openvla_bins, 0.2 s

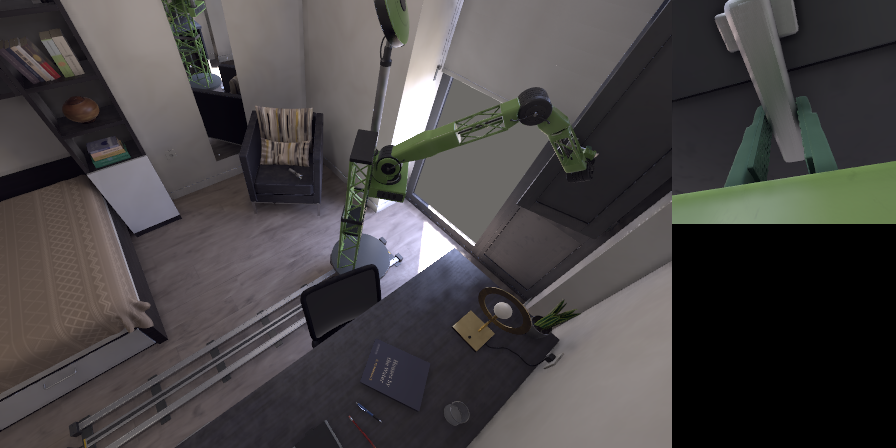R 1336 -396 1584, 60 -61 52, 4 -63 -78, 27. Base. Camera 2345, 4 -63 -78

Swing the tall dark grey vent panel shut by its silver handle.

146 108 145 127 141 144 0 128 128 128
